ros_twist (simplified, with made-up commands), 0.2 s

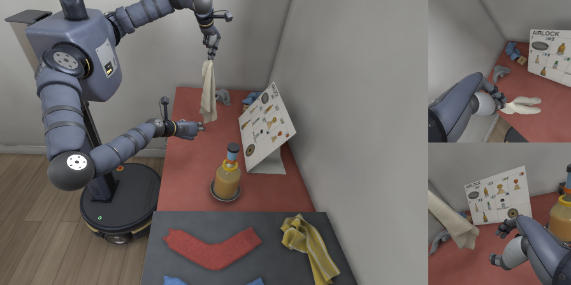R 461 -89 952, 11 81 -57, 99 -13 0, 42, tips 15 19 124, 24 75 125, 6 75 126, -10 40 66, -22 39 60. L 522 105 1183, -8 -15 -98, -46 -87 17, 0, tips 13 -42 125, 23 -50 125, 7 -48 125, -10 -43 56, -22 -42 51. Base. Camera 508 -848 1572, 5 72 -69, 100 0 8

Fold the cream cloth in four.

right_twist: {linear: {x: 0.000, y: 0.000, z: 0.000}, angular: {x: 0.00, y: 0.00, z: 0.00}}
right_gripper: {position: 0.041}
right_thumb: {thumb_x: 0.000, thumb_y: 0.000, thumb_z: 0.000}
right_index: {index_x: 0.000, index_y: 0.000, index_z: 0.000}
right_middle: {middle_x: 0.000, middle_y: 0.000, middle_z: 0.000}
right_ring: {ring_x: 0.000, ring_y: 0.000, ring_z: 0.000}
right_little: {little_x: 0.000, little_y: 0.000, little_z: 0.000}
left_twist: {linear: {x: 0.000, y: 0.000, z: 0.000}, angular: {x: 0.00, y: 0.00, z: 0.00}}
left_gripper: {position: 0.000}
left_thumb: {thumb_x: 0.000, thumb_y: 0.000, thumb_z: 0.000}
left_index: {index_x: 0.000, index_y: 0.000, index_z: 0.000}
left_middle: {middle_x: 0.000, middle_y: 0.000, middle_z: 0.000}
left_ring: {ring_x: 0.000, ring_y: 0.000, ring_z: 0.000}
left_little: {little_x: 0.000, little_y: 0.000, little_z: 0.000}
cmd_vel: {linear: {x: 0.000, y: 0.000}, angular: {z: 0.00}}
